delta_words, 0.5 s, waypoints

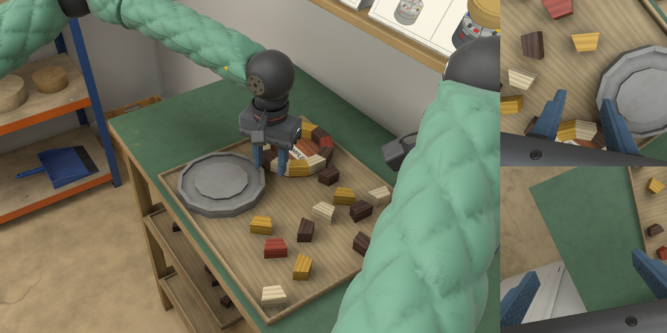R 222 487 437, 0 100 0, -42 0 91, 110. L 16 686 792, -1 100 0, -88 -1 48, 41. Camera 823, -2 66 75, 100 4 0

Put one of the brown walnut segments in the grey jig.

R left 1 tipaway 0 L right 70 down 59 near 78 ccw 13
